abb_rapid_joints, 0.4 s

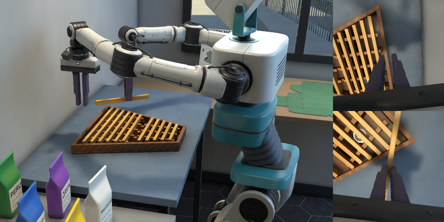R joints 91 12 -85 70 -91 95 11, 535 -46 934, 0 0 -100, 73 -68 0, 10. L joints 104 26 -97 59 -79 96 -46, 590 209 994, 0 0 -100, 98 19 0, 16. Torso joints 330. Base. Camera -285 1523 1617, 35 -85 -39, -92 -39 2
T_ROB_R: MoveAbsJ [91.4,12.1,-84.8,69.6,-90.8,95.5,10.6], vmax, fine, tool0;
T_ROB_R: g_MoveTo 9.9;
T_ROB_L: MoveAbsJ [103.7,25.6,-96.9,59.3,-78.9,95.5,-45.8], vmax, fine, tool0;
T_ROB_L: g_MoveTo 15.9;
Set_torso [329.9];
Set_base [0.0,0.0,0.0];

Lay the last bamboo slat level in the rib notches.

T_ROB_R: MoveAbsJ [91.1,5.4,-84.5,77.9,-89.8,95.5,-5.7], vmax, fine, tool0;
T_ROB_R: g_MoveTo 0.0;
T_ROB_L: MoveAbsJ [103.7,25.6,-96.9,59.3,-78.9,95.5,-45.7], vmax, fine, tool0;
Set_base [0.0,0.1,0.0];
